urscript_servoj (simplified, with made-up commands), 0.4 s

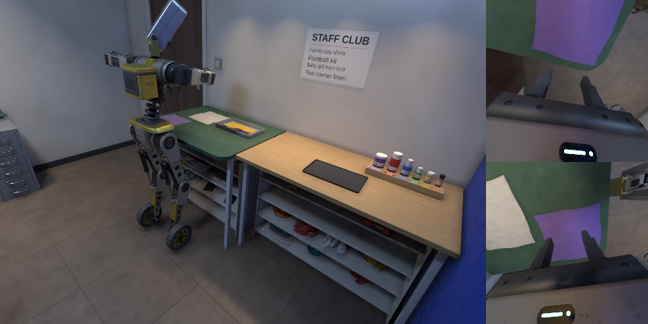R joints 80 -14 -85 90 80 -97 15, 286 153 1004, 0 0 -100, -100 3 0, 54. L joints 98 93 -101 130 -92 88 -54, 298 360 1004, 0 0 -100, -100 3 0, 55. Torso joints 473. Base. Camera -845 -1287 1451, 72 51 -47, 61 -79 6
right: servoj([1.3975, -0.2460, -1.4835, 1.5678, 1.3993, -1.6999, 0.2561])
right: rq_move(129)
left: servoj([1.7128, 1.6167, -1.7672, 2.2690, -1.6094, 1.5283, -0.9483])
left: rq_move(126)
set_torso([0.473])
set_base([0.000, 0.000, 0.0000])

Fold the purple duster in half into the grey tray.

right: servoj([1.4136, -0.2467, -1.4755, 1.5682, 1.4141, -1.7042, 0.2575])
left: servoj([1.6638, 1.6167, -1.6930, 2.2704, -1.5926, 1.5461, -0.9475])
set_torso([0.450])
set_base([0.000, 0.000, 0.0004])
